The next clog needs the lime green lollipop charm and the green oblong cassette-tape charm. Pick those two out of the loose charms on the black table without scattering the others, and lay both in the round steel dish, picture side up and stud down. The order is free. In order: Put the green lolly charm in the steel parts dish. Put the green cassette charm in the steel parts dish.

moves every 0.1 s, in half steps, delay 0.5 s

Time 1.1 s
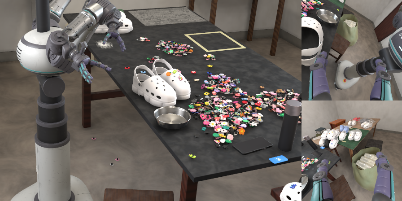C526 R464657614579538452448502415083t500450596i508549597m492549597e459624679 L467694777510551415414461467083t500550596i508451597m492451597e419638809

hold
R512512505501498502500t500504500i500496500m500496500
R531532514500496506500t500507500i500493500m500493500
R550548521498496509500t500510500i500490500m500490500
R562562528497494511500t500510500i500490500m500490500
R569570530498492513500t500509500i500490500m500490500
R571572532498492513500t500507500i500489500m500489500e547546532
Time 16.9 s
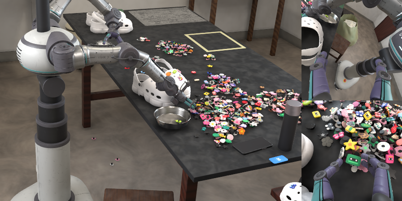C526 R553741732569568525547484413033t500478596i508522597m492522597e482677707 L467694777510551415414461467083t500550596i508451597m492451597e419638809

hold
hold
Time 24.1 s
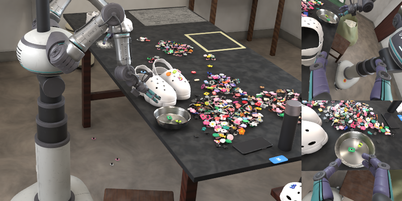C526 R512717698570568520541484410037t500476596i508523597m492524597e468636705 L467694777510551415414461467083t500550596i508451597m492451597e419638809

hold
hold
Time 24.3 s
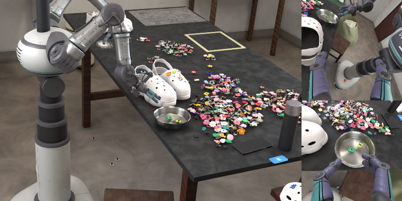C526 R512717698570568520541484410037t500476596i508523597m492524597e468636705 L467694777510551415414461467083t500550596i508451597m492451597e419638809

hold
hold
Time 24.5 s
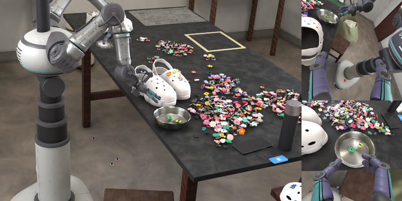C526 R512717698570568520541484410037t500476596i508523597m492524597e468636705 L467694777510551415414461467083t500550596i508451597m492451597e419638809

done
